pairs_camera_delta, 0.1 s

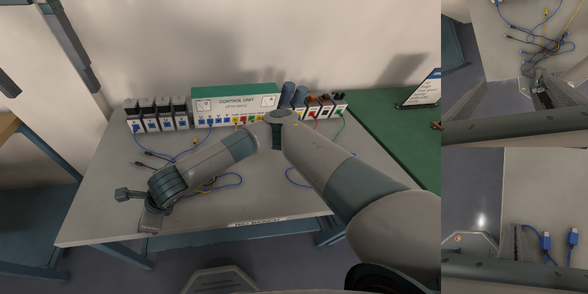R -241 233 553, -50 57 65, -1 -75 66, 3. L -301 -108 316, 0 66 75, 99 -9 8, 128. Base. Camera 591, 0 -66 -75

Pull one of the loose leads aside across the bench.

R: position x=-50 y=+4 z=-5 rotation rx=-0.1 ry=+1.6 rz=+2.5 grip=-3 | L: position x=+0 y=+0 z=+0 | base forward=+0 left=+0 turn_left=+0.0
